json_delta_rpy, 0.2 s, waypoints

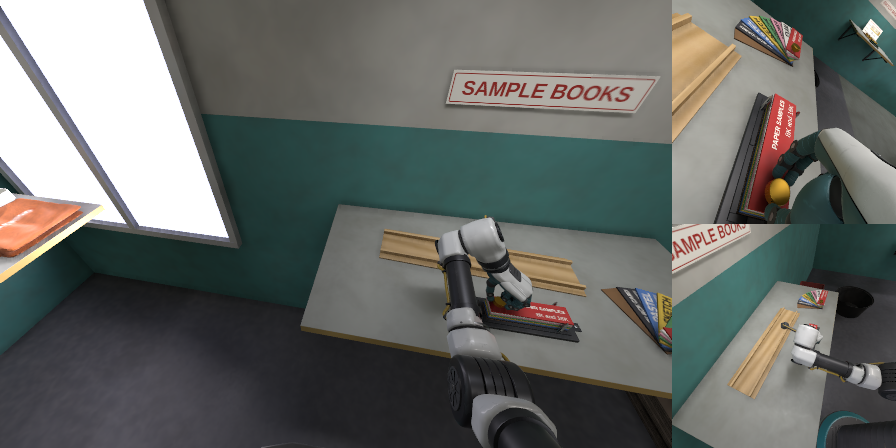R 535 -354 67, 0 0 -100, -29 -96 0, 26, tips 15 27 124, 24 68 125, 6 67 125, -10 42 56, -22 42 51. Base. Camera 82 8 662, 76 11 -64, 14 -99 0

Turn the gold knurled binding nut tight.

{"arm": {"position": {"x": -1.4, "y": -0.1, "z": 0.3}, "rotation": {"roll": 0.1, "pitch": 0.0, "yaw": 27.5}, "grip": 0.30, "thumb": {"thumb_x": 0.0, "thumb_y": -1.5, "thumb_z": 0.0}, "index": {"index_x": -0.5, "index_y": 1.7, "index_z": 0.0}, "middle": {"middle_x": 0.0, "middle_y": 1.6, "middle_z": 0.0}, "ring": {"ring_x": -0.2, "ring_y": -0.4, "ring_z": -0.1}, "little": {"little_x": 0.4, "little_y": 0.0, "little_z": 0.0}}, "base": {"forward": 0.0, "left": 0.1, "turn_left": 0.0}}
